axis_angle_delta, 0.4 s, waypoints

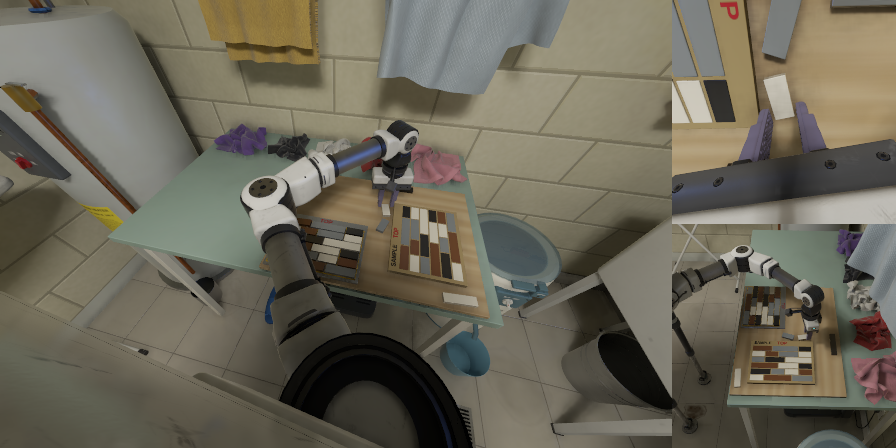R 798 36 819, 0 0 -100, -29 96 0, 28. Base. Camera 244 24 1323, 62 20 -76, 31 -95 0

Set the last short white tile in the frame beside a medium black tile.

position: 0.0 0.0 -0.7; rotation: 0.51 -0.81 0.28 0.1
base: 0.0 0.0 0.0
